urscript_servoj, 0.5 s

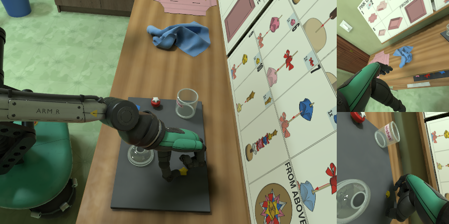R joints 39 74 -58 78 42 -26 8, 527 -574 23, 12 -49 -86, 97 23 1, 16, tips 17 25 106, 17 68 108, 6 44 73, -10 40 64, -21 38 57. L joints 36 3 -42 121 -2 -114 42, 430 -8 208, 0 0 -100, -100 0 0, 96, tips 15 12 123, 21 -106 124, 4 -106 125, -13 -107 122, -28 -104 102. Torso joints 277. Camera 369 -799 538, 26 59 -76, 94 -33 6
servoj([0.6782, 1.2930, -1.0041, 1.3641, 0.7278, -0.4540, 0.1379]) # right
rq_move(212) # right
set_thumb([0.017, 0.025, 0.106]) # right
set_index([0.017, 0.068, 0.108]) # right
set_middle([0.006, 0.044, 0.073]) # right
set_ring([-0.010, 0.040, 0.064]) # right
set_little([-0.021, 0.038, 0.057]) # right
servoj([0.6322, 0.0482, -0.7417, 2.1034, -0.0381, -1.9935, 0.7267]) # left
rq_move(0) # left
set_thumb([0.015, 0.012, 0.123]) # left
set_index([0.021, -0.106, 0.124]) # left
set_middle([0.004, -0.106, 0.125]) # left
set_ring([-0.013, -0.107, 0.122]) # left
set_little([-0.028, -0.104, 0.102]) # left
set_torso([0.277])

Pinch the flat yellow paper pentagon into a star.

servoj([0.7250, 1.3152, -1.0673, 1.2352, 1.8248, -0.3141, -1.1560]) # right
set_index([0.017, 0.069, 0.108]) # right
set_ring([-0.010, 0.040, 0.065]) # right
set_little([-0.021, 0.039, 0.059]) # right
